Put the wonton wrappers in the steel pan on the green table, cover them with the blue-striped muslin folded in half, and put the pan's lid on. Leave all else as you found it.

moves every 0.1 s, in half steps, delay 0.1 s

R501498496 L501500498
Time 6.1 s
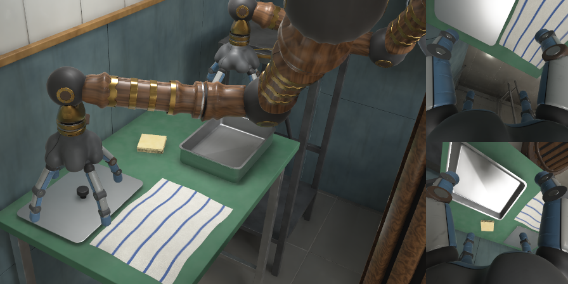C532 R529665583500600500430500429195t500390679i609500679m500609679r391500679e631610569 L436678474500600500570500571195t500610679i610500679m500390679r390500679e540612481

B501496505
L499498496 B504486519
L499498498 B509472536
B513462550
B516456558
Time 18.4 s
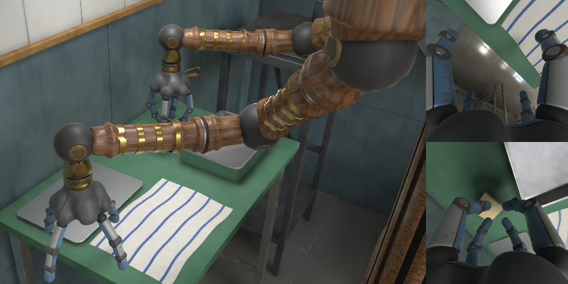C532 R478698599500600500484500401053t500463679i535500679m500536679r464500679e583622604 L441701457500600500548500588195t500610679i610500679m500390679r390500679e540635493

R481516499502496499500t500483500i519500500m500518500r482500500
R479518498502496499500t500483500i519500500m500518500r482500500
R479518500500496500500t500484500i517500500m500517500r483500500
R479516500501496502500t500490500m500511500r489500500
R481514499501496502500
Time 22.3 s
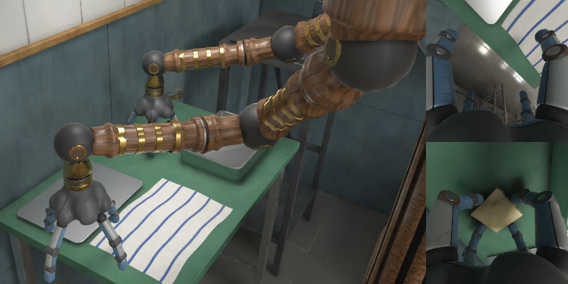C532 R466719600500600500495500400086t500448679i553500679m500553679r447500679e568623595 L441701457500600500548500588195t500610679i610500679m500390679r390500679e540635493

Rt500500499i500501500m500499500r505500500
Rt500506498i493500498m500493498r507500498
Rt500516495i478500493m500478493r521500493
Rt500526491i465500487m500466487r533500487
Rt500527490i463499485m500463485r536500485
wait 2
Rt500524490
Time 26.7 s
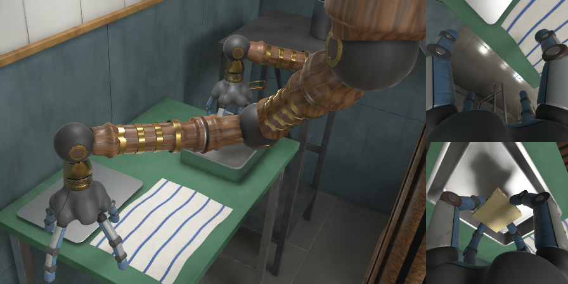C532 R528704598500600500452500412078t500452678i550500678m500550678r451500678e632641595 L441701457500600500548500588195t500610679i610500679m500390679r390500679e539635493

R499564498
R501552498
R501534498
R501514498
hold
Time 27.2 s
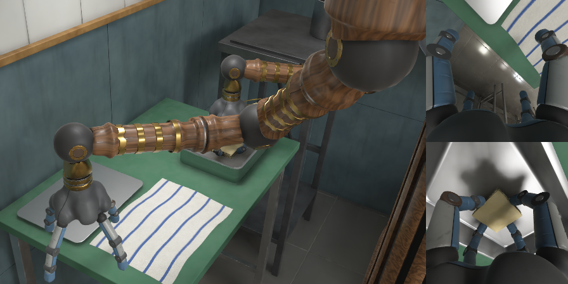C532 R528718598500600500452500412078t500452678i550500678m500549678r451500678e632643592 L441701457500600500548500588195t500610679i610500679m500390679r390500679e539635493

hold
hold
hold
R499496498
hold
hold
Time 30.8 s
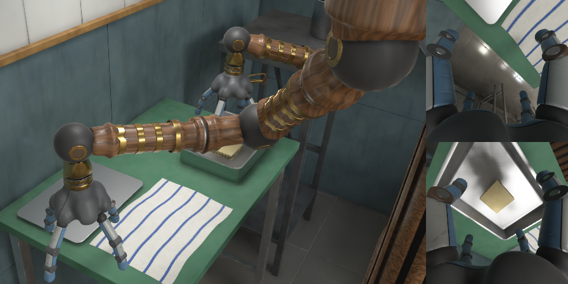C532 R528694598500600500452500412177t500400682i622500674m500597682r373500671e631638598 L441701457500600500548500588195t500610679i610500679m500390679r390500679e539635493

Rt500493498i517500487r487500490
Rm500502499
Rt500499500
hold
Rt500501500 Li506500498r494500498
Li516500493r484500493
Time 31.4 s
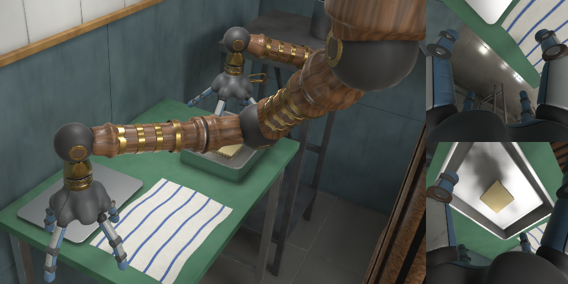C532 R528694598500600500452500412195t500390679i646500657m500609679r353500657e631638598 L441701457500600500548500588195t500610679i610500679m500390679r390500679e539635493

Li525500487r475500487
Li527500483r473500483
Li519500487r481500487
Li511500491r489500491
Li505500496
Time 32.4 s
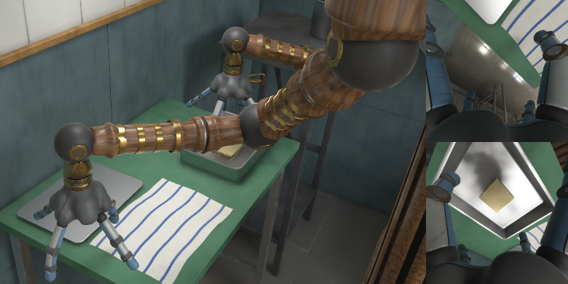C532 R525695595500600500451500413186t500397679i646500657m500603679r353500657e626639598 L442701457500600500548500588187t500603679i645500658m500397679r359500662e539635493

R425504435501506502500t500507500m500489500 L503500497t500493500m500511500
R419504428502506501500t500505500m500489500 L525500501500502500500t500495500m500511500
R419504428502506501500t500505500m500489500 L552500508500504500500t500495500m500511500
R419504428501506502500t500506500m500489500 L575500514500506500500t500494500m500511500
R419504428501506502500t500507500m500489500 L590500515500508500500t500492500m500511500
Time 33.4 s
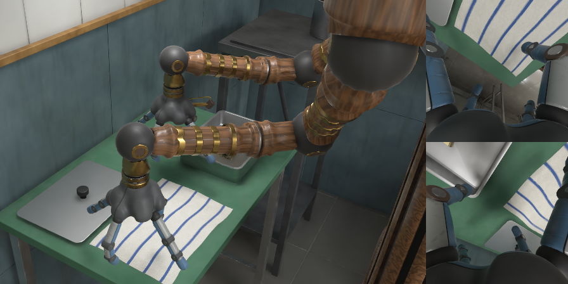C532 R480698558502600500440501420126t500422679i646500657m500568679r353500657e576637585 L476702465499600500557501582126t500578679i645500658m500433679r359500662e579636494

R417504429499506504500t500508500m500497500 L599502519499510498500t500492500m500503500
R417504430501506504500t500510500 L601502518499510496500t500490500
R417504429501506504500t500502499i500500501m500494499r501500501e411462453 L601502518499508496500t500498499m500507499r496500496
R417504429499506504500t500510498i496500503m500482496r504500503e414460448 L599504519499508498500t500489498i498500502m500520496r499500499
R424506426499506504500t500504500i500500501m500501500r501500500e422464441 L592506523499508498500t500496500i501500499m500499500r495500496
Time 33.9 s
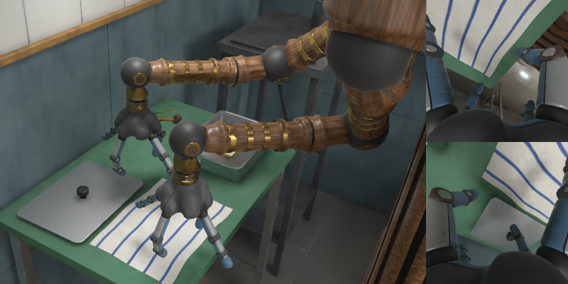C532 R459700540502600500436501423109t500433679i646500657m500562679r354500657e556630574 L500702470499600500563501578109t500567679i645500658m500438679r359500662e603629493

R457516417501506504500m500506501r499500499 L557514538499508498500r497500497e540446524
R495524412501504504500 L513522552499506498500r495500496e489438562
R531530422 L471524552r495500496e447458568
R551530439499502502500 L448520544r495500496e433492542
R547522455 L453514530r497500497e445510520
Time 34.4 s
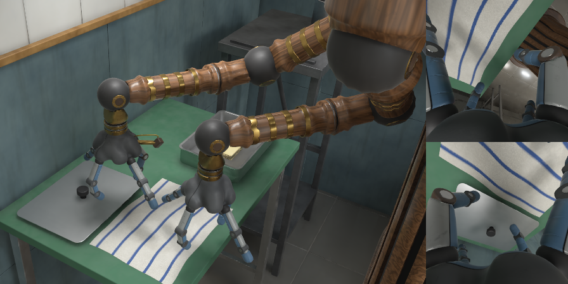C532 R454706516500600501433501426105t500437679i646500658m500562679r354500658e548631561 L508707482500600500567500574105t500563679i645500659m500438679r356500659e607616502

R535514469 L470508517
R520506482 L485504506r498500498
hold
hold
hold
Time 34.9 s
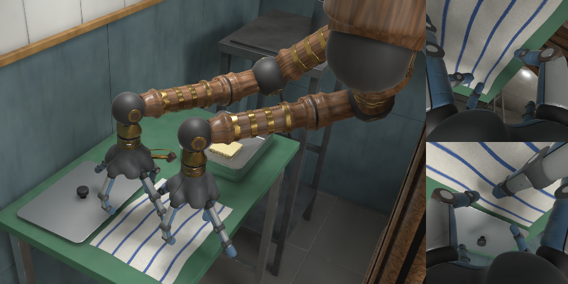C532 R460709511500600500432500427105t500437679i646500658m500562679r354500658e552634560 L502709486500600500567500574106t500563679i645500659m500437679r356500660e603617503

hold
R501498498
L503498497
L503498495
hold
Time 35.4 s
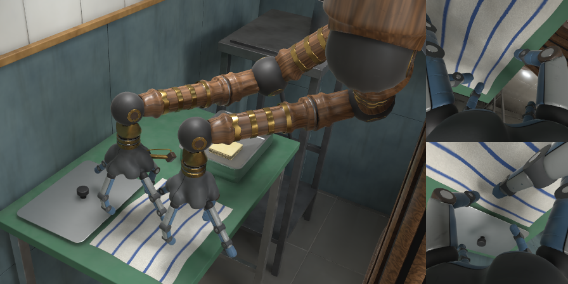C532 R460709511500600500432500427105t500437679i646500658m500562679r354500658e551634560 L502709486500600500567500574106t500563679i645500659m500437679r356500659e603617503

L501498498
hold
hold
R502516499 L502518499
R502534499 L502536501
R502540499500498500500 L500538500
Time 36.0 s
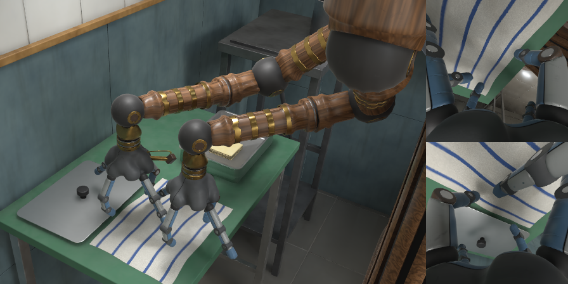C532 R460713511500600500432500427105t500437679i646500658m500563679r354500658e552635559 L502713486500600500567501574106t500563679i645500659m500437679r356500659e603618502

R501534498 L500534500502502499500
R502528499 L502530499
R502522499 L501524498
R502512499 L501512498
hold
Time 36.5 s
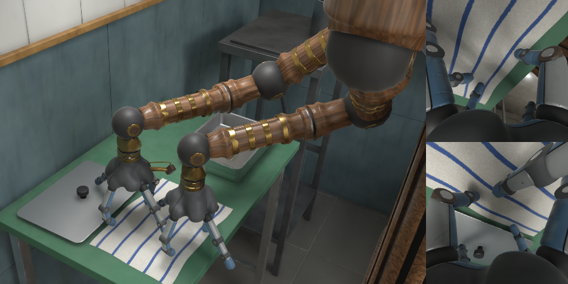C532 R460720511500600499433499426105t500438679i646500658m500562678r354500658e552636557 L502720486500600500568500573106t500563679i645500659m500438678r356500659e601621501

L502506499499500498500
hold
Rt500499500m499500501
Rt500503500m499498501 Lt500497500m499502501r498500498
Rt500505500m500496501 Lt500495500m500504501
R501508498m500495500 L501508498
Rt500505500 Lt500499500m500505500
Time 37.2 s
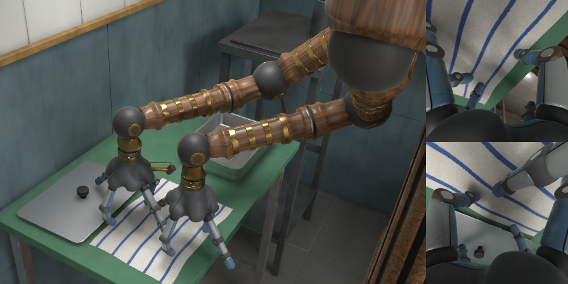C532 R460720511499600499433499426104t500439679i646500658m501562679r354500658e552636557 L502720486500600500568500573105t500562679i645500659m500437679r357500660e601621501

Rt500505500m499500500
hold
Rt500506500 Lt500498500m499502500
Rm499500501 Lt500494499i499500500m499507499r499500499
R501510498 L502512499t500489498i496500503m499514498r503500502
R501514498t500506499 Lt500485497i493500506m500521496r506500505
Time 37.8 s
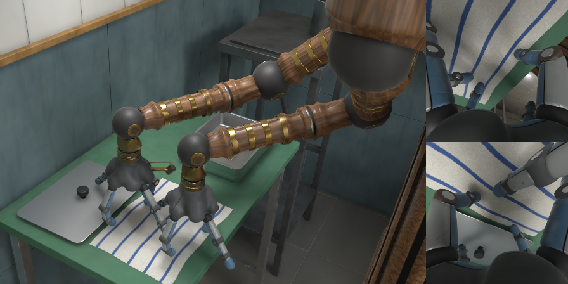C532 R460720511500600500433500426104t500440680i646500658m501563678r354500658e552636557 L502720486500600500568500573104t500562679i642500661m500438678r358500661e601621501

Rt500506499 L499512498t500485497i494500505r507500506
Rm499500500 Lt500488498i495500504m500518497r506500504
Lt500487498i495500503m499513498r505500503
R501514496 L498508494t500487498i496500503m498510498r505500503
Rm499500501 Lt500487498i498500501m498509498r507500504
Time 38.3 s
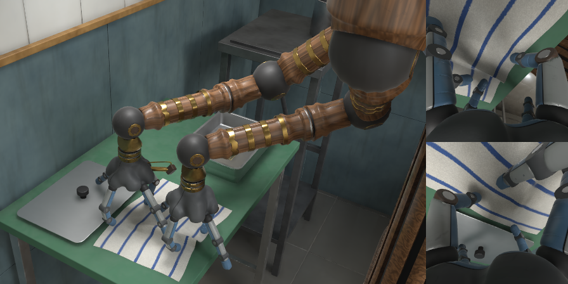C532 R460720511500600500433500426103t500441679i646500658m501564678r354500658e552636557 L503721487501600501568498573073t500550677i631500670m502458675r369500669e600621501

Rt500503500m499497501 Lt500488498m497508498r508500504
Rt500508499i495500504m499490500r504500504 Lt500490498m497508498r507500504
Rt500513497i492500506m499483498r507500506 Lt500491498m497508498r506500503
Rt500516496i492500506m499480497r508500506 Lt500492499m497508499r506500503
Rt500514497i492500506m499480497r508500506 Lt500492499i505500497m500505500r504500502
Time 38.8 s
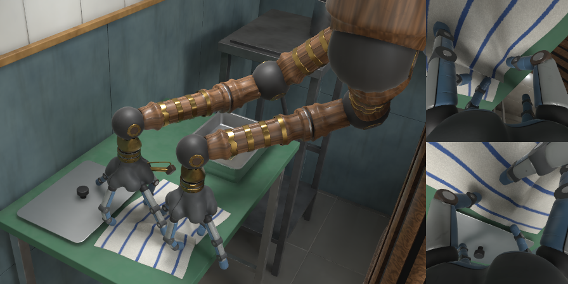C532 R459720511500600499433499426093t500448678i640500662m501561678r359500662e552636557 L502721487502600501568498573051t500540675i624500674m500469673r380500675e600621501

Rt500509498i492500506m499480497r508500506 Lt500491499m500504500r503500501
Rt500507499i492500505m500482497r508500505 Lt500490498m500504499r503500501
Rt500508499i492500505m500486497r508500505 Lt500490498m500504499
Rt500508499i492500505m500489498r508500505 Lt500491498m500504499
Rt500508499i492500505m500492499r508500505 Lt500492498m500504499
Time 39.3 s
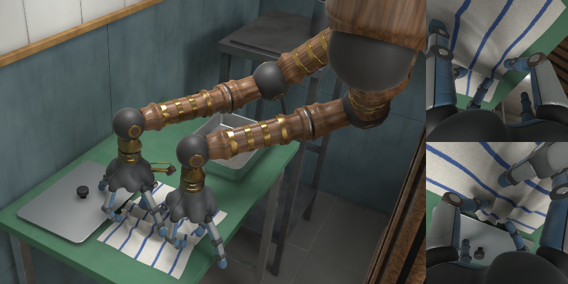C532 R460721512500600500433500426059t500460675i628500670m500539674r368501669e552636557 L503721487502600501568498573036t500532675i629500671m500476672r385500677e600621501

Rt500508499i492500504m500494499r508499505 Lt500494499m500504500
R501498498500500500500t500507499i491500504m500494499r508500505 L499500498500500500500t500494499m500503500
R501498498t500507499m500495499r508500505 Lt500494499m500503500
Rt500505500m500495500r508500505 Lt500495499m500504499
Rt500505500m500495500r508500504 Lt500496499m500504499
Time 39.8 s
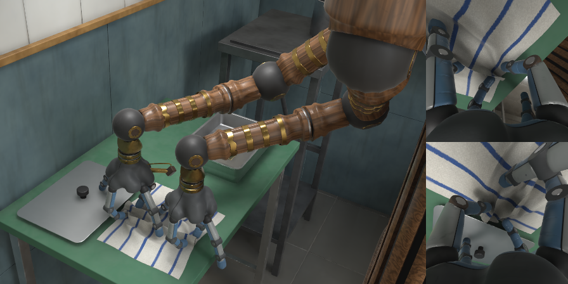C532 R459721511499600501433500426037t500472674i618500675m500529672r372500671e552636557 L502721487502600501568498573024t500524674i629500671m500481672r385500677e600621501

Rt500505500m500495500r507501504 Lm500504499
Rt500505499m500495499 Lt500497500
R505504494497500497500t500505499m500495499r507500504 L501498496499500502500m500503500
R507506494t500504499m500495499r506500503 Lt500497500
R507506494497500497500t500503500 L501500496499498502500t500497500m500503500
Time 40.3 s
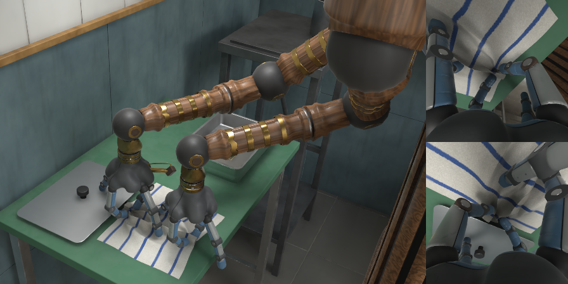C532 R460720511499600501433500426022t500480673i617500676m500522672r373500672e552636557 L502721487501600500568499573014t500519673i629500671m500486671r385500677e601621501

Rt500503500m500496499 Lt500497499m500503499
R505506496497500497500t500503500r509500505 Lt500497499m500504499
Rt500503500m500497500 Lt500497500
Rt500503500m500497500r509500505
Rt500503500m500497500 Lt500498500m500502500
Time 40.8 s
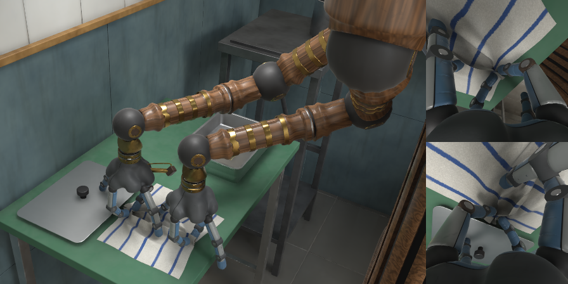C532 R460720511499600500433500426013t500485673i616500676m500517671r372500671e553636557 L502721486500600500567500574005t500514673i629500671m500490670r385500677e601621501

Rt500503499m500496499 Lt500498500m500503500
Rt500503499 Lt500497500m500504499
Rt500503499m500497499 Lt500496500m500505499
R505502496t500503500 L501496498t500496499m500505498
R505494496m500498500 L501488498t500496499m500506498
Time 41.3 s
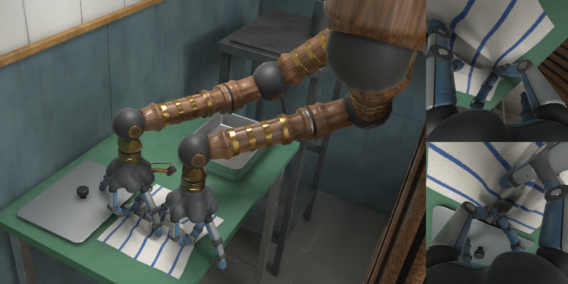C532 R460720511499600500433500426005t500488673i616500676m500513671r372500671e553636557 L502721486500600500567500574002t500512674i629500671m500491672r385500677e601621501

R503480497t500502500m500498500 L502476499t500496498m500507497
R503462497t500503499m500497499r508500504 L502460499t500495498
R502446499t500503499m500496499r505500502 L501448498m500507496
R502438499t500503499r504500502 L501440498
R499438498t500503499r503500501 L502440499t500494497m500508495
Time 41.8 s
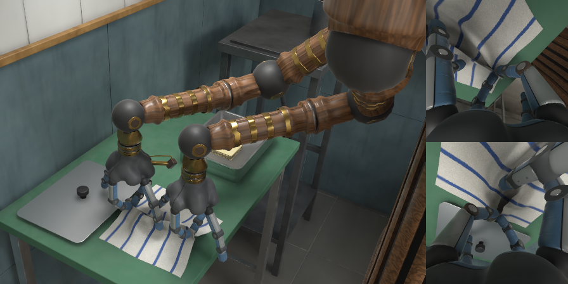C532 R460711511500600499432500426000t500491673i615500677m500511671r382500676e552635560 L502711486500600500567500574001t500512675i629500671m500491673r385500677e603616504

R499448498t500504499m500496499 L500450500
R501466498m500495498 L501466498
R501484498t500504498 L501484498
Rt500505498m500494497
hold
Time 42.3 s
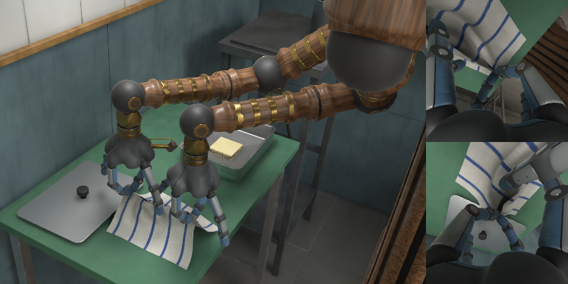C532 R460701511501600499432500426000t500492674i615500677m501511672r385500677e551633561 L502701486500600500568500574001t500511675i629500671m500491673r385500677e604613505

hold
Rt500505497m499492496
hold
R502500499
hold
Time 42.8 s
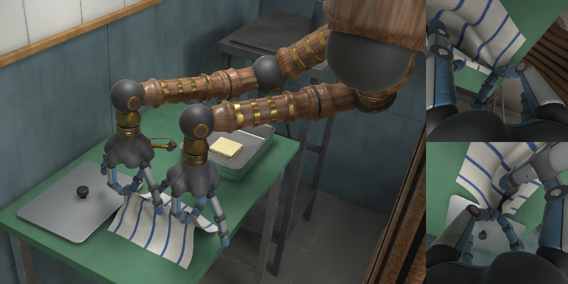C532 R460701511501600499433500426000t500492675i615500677m501511673r385500677e551633561 L502701486500600500567500574001t500511675i629500671m500491673r385500677e604613505

Rt500506497
hold
hold
Rm500491495
hold
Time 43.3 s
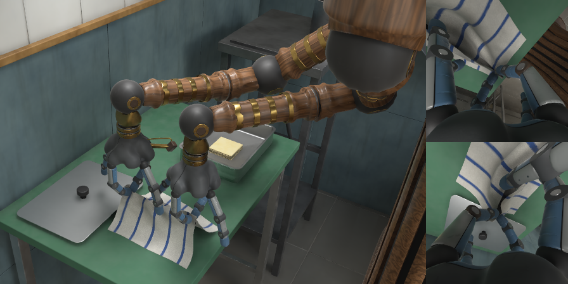C532 R460702511501600499433500426000t500492675i615500677m500511674r385500677e551633561 L502701486500600500567500574001t500511675i629500671m500491673r385500677e604613505

hold
hold
hold
hold
Rt500507496
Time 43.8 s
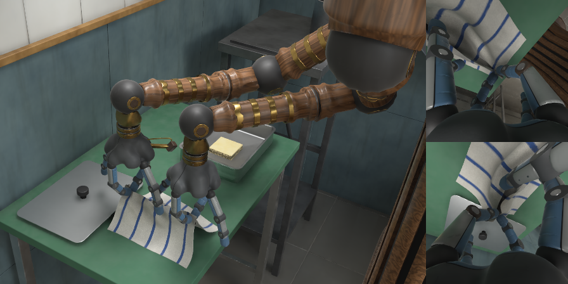C532 R460702511501600499433500426000t500493675i615500677m501511674r385500677e551633561 L502701486500600500567500574001t500511675i629500671m500491673r385500677e604613505

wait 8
R501476498e492490509 L501476498
R503450497e489484514 L499450498
R502428499e486478515 L499428498
R502414499 L502414499
R502402501 L502404499m500509495e493472519
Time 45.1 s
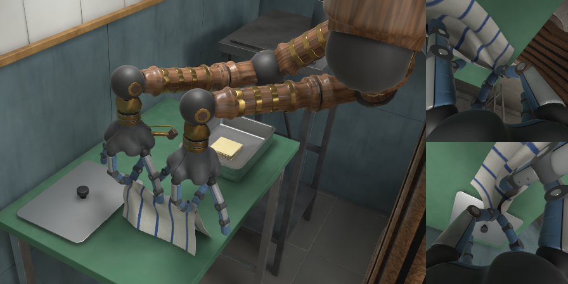C532 R460687511500600499432500426000t500493675i615500677m501511674r385500677e549630564 L502686486499600500568500574001t500511675i629500671m500491673r385500677e604608508

R504400507500502500500 L501402502499504498500
R510412533500512500500e485454548 L499414519499512498500
R516432562501520498500e496438580 L498434536500518500500
R524462589499526498500e515440596 L498462551500526500500
R529484600499530498500e533444599 L498484559500530500500
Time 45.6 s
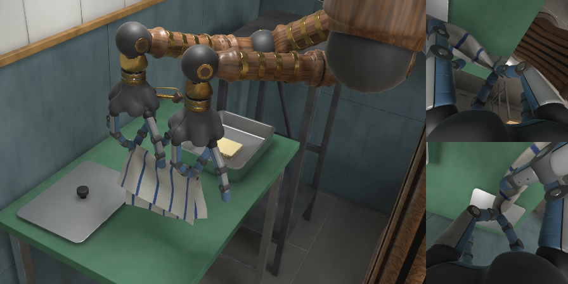C532 R464667524499600500423499436000t500493675i615500677m501511674r385500677e549617581 L501666494500600500577500564001t500512675i629500671m500491674r385500677e605602512

R532494603499532498500e540448593 L498494563500532500500
R534496601499532498500e549470575 L495496562500532500500
R535496598499532498500e557496554 L493496562500532500500
R535496598499532498500e557490552 L491496563502532499500
R537496598499532498500e556478557 L490496565502532499500
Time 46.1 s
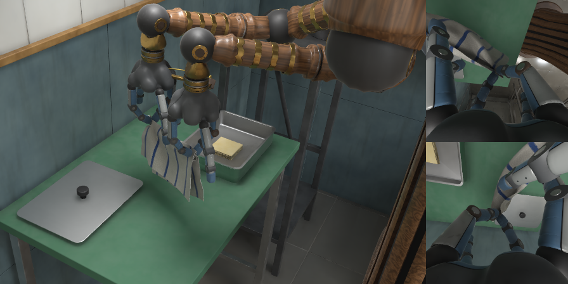C532 R472666552499600499407499462000t500493675i615500677m501511674r385500677e563611601 L500665512500600499593500537001t500512675i629500671m499491674r385500677e604603512

R539496597501532498500e556486548 L489496568502532499500
R539494597501532498500e558500535 L488496572502532501500
R540494595499534498500e561506530 L488496572502532501500
R542494594500534500500e560506526 L486496575502534501500
R542494594502534499500e558486535 L486496579502534499500
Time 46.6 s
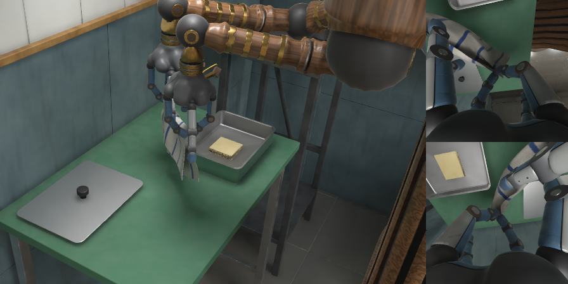C532 R483665580500600499400500494000t500493675i615500677m500511674r385500677e581610612 L496665533500600499600500506001t500512675i629500671m499491674r385500677e598602514

R542494594502534499500e555470540 L486494581502534499500
R544496593502534499500e555480532 L485494586502536501500
R545496591499536498500e554496520 L485494590502536501500
R545494591499536498500e552502514 L483494592504536501500
R547492588502536499500e549502511 L484494594504536501500
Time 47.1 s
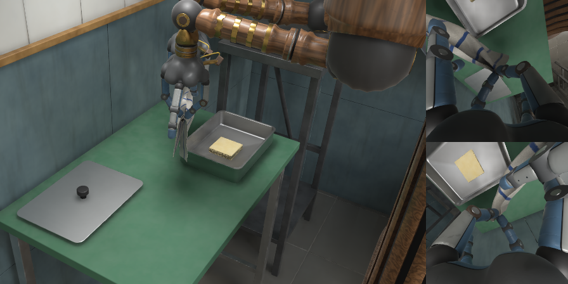C532 R495664607500600499404500528000t500493675i615500677m500511674r385500677e597607620 L491663558500600499596499472001t500512675i629500671m499491674r385500677e587599518

R546494587502536499500e546500509 L486494596502536499500
R543494583502536499500e540498507 L487494598502536499500
R541494578502534499500e533498507 L486494596504534501500
R536494565502528499500e526498505 L489494582504528501500
R530494552502524499500e520500503 L491494567504524501500
